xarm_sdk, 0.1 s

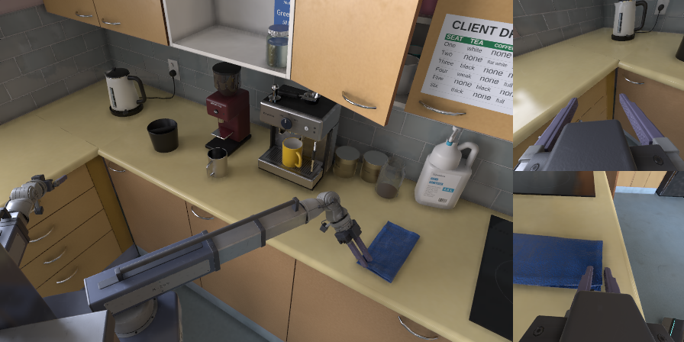R 104 -909 935, -57 -44 -69, -61 79 0, 20. L 680 170 991, 89 0 -46, 0 -100 0, 80. Camera -498 -420 1906, 75 -15 -65, -20 -98 0
right.set_servo_cartesian([104.4, -909.1, 934.6, -180.0, -46.3, -142.7])
right.set_gripper_position(217)
left.set_servo_cartesian([679.7, 170.3, 990.9, -179.6, -62.7, -0.4])
left.set_gripper_position(850)

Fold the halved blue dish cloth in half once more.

right.set_servo_cartesian([108.3, -902.0, 948.4, -180.0, -50.9, -142.2])
right.set_gripper_position(376)
left.set_servo_cartesian([679.6, 170.5, 990.9, -179.6, -62.8, -0.4])
